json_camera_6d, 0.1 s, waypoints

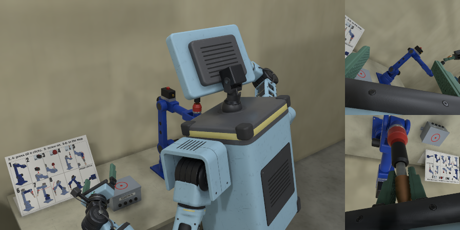R 114 -128 1700, -38 76 52, -42 36 -83, 21. L -266 221 1311, -9 -56 82, 82 -52 -26, 110. Base. Camera 1133, -1 -92 -39
{"right": {"position": [0.114, -0.128, 1.700], "rotation": [0.822, 0.539, -0.186, -0.423, 0.358, -0.833], "gripper": 0.021}, "left": {"position": [-0.266, 0.221, 1.311], "rotation": [-0.569, -0.650, -0.505, 0.817, -0.515, -0.258], "gripper": 0.110}, "base": [0.000, 0.000, 0.000]}

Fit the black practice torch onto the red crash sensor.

{"right": {"position": [0.114, -0.113, 1.706], "rotation": [0.818, 0.540, -0.199, -0.436, 0.355, -0.827], "gripper": 0.000}, "left": {"position": [-0.267, 0.221, 1.311], "rotation": [-0.568, -0.651, -0.503, 0.818, -0.515, -0.256], "gripper": 0.110}, "base": [0.000, 0.000, 0.000]}
